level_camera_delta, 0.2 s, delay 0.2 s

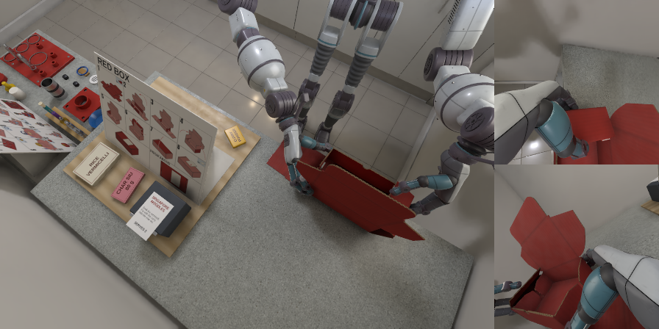R 222 729 272, 80 34 -50, -52 -3 -85, 119, tips 18 -22 147, 30 144 143, 7 141 149. L 420 680 163, -83 51 -22, -55 -73 41, 76, tips 21 -14 153, 30 -106 154, 6 -114 154. Base. Camera 1620, -2 93 37, 100 2 0

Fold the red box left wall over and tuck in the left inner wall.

R501501500500500500500t499508502i500496501m500495501 L480502496498509481463t502472496i500521498m500512499 B500500500
